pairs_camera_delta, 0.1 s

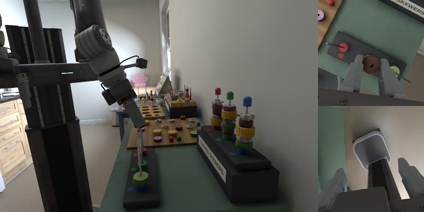R -420 0 463, 4 97 23, -94 12 -32, 94. L -59 40 479, 42 84 34, 34 21 -92, 30. Base. Camera 317, -4 -97 -23

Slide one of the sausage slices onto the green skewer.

R: rotation rx=+0.0 ry=+0.0 rz=+0.1 | L: position x=+1 y=+24 z=+6 rotation rx=+0.0 ry=+0.1 rz=+0.0 grip=-3 | base forward=+0 left=+0 turn_left=+0.0
